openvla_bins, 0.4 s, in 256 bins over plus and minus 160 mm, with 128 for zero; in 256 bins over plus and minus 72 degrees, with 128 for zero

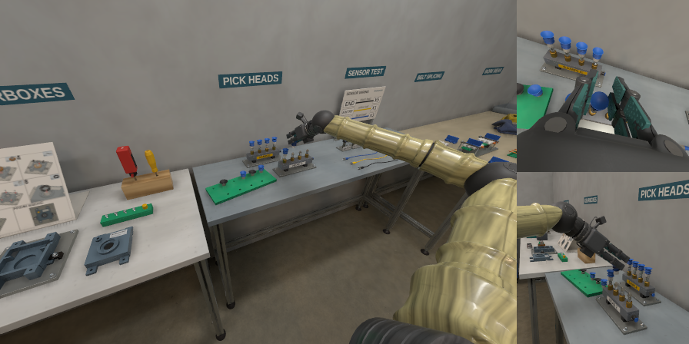R 172 -167 947, -32 9 94, 92 -23 33, 28. Camera 1424, 0 -83 -55

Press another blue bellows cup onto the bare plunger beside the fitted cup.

128 132 132 128 128 128 0
